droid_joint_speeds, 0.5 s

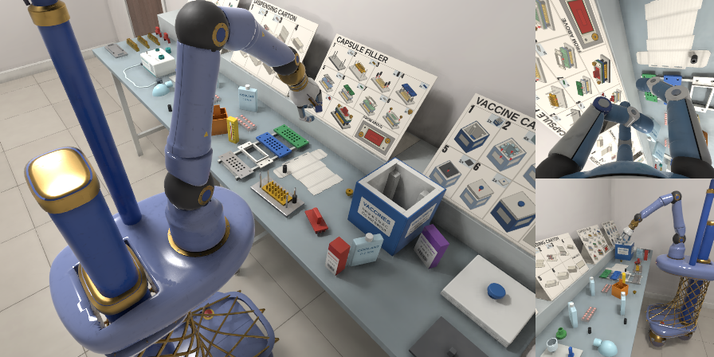R joints -15 11 0 117 -21 21 -103, 562 108 266, 55 3 -83, -61 69 -38, 38, tips 0 28 102, 23 13 147, -23 14 147. Torso joints 562. Base. Camera -159 -570 906, 44 57 -69, 79 -62 0

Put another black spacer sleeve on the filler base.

[0.10, -0.12, 0.25, 0.03, 0.52, 0.39, -0.69, 0.73, 0.000, 0.000, 0.000, 0.000, 0.000, 0.000, 0.000, 0.000, 0.000, 0.000, 0.000, 0.000, 0.000]
